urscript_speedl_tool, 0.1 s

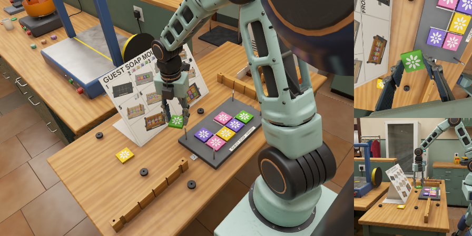R -66 643 650, 0 100 0, 95 1 -31, 52. Base. Camera 774, -7 70 71, 100 10 0

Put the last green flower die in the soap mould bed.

speedl(in_tool([0.204, 0.194, 0.021, -0.01, -0.01, 0.86]), a=5)
rq_move(168)
set_base([0.000, 0.000, 0.00])
